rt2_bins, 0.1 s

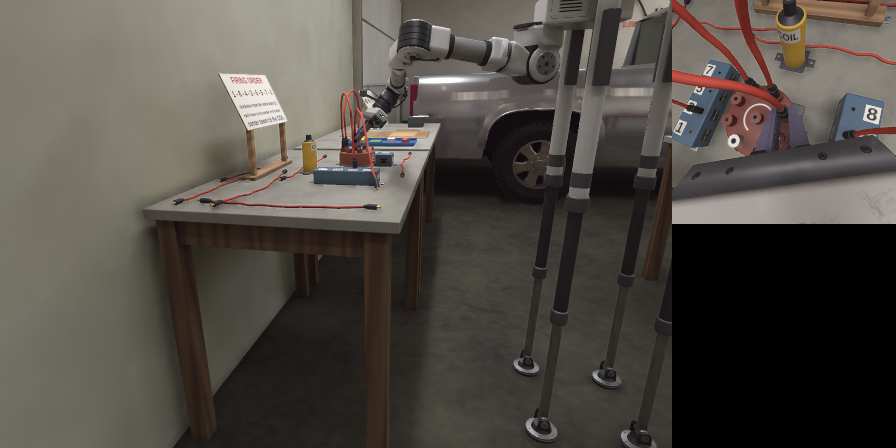R 790 -123 922, 59 33 -74, 49 -87 0, 14. Base. Camera 450 1411 1102, 26 -92 -31, -96 -26 -3

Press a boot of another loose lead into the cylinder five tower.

0 128 128 127 128 128 128 255 128 128 128
